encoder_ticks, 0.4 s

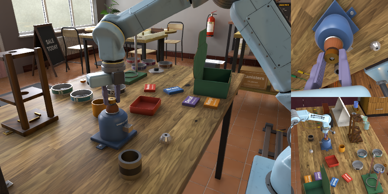R joints 12 33 34 91 -40 74 -143, 581 97 134, -1 1 -100, -52 -86 0, 25. Torso joints 409. Camera 181 581 401, 48 -79 -39, -86 -52 -1
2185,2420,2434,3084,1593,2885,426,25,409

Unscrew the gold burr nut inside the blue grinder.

2208,2427,2468,3080,1572,2892,276,17,410
